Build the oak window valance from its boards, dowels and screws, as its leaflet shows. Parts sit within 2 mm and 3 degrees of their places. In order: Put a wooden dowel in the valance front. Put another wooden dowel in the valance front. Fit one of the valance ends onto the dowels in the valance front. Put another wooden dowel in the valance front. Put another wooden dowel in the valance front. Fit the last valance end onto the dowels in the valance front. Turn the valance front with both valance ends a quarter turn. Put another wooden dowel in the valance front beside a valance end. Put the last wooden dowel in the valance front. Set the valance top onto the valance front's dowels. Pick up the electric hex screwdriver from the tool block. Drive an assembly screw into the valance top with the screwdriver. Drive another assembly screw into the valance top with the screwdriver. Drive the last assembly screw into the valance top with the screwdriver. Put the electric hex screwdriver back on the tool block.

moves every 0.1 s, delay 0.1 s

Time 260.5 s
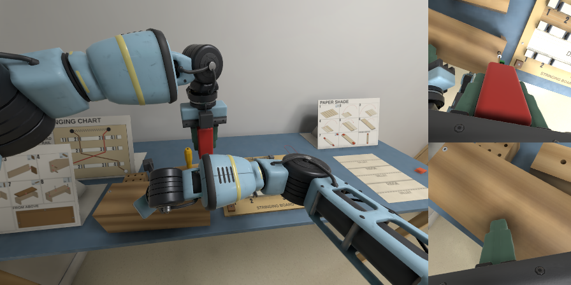C535 R449606321454580538564500577000e551567309 L493565337499600501597501522042e430516293

hold
hold
L498498502
L497498503
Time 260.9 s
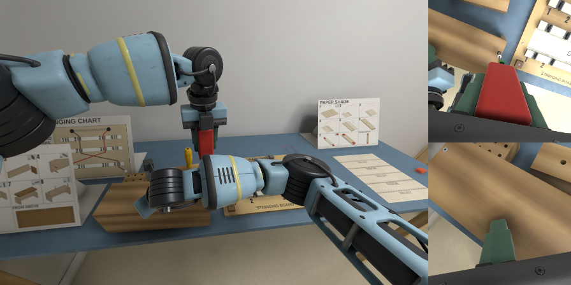C535 R449606321454580538564500577000e551567309 L493565337499600501597501522042e430516293

hold
L498498502
hold
hold
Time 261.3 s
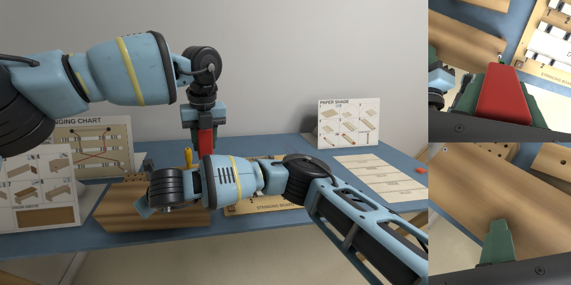C535 R449606321454580538564500577000e551567309 L492565338499600501597501522042e430516293

hold
L499501502
L499504502
L499507501
